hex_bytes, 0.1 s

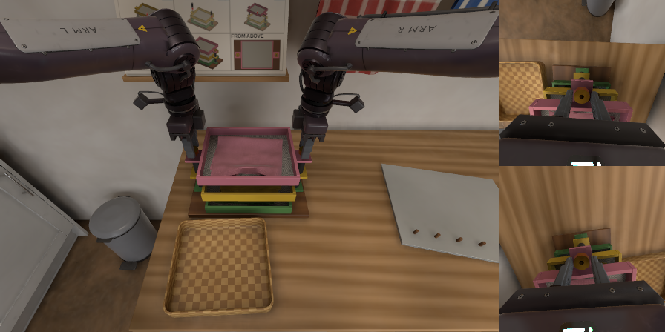R 149 403 436, 0 100 0, -5 0 -100, 33. L -153 402 437, 0 100 0, 5 0 100, 33. Base. Head 0 47. Camera 593, 0 73 68, 100 0 0

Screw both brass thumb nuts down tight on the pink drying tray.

8028067FB8187FD5C9B297FF7FA7F57FF8005B1B2A800800800800800
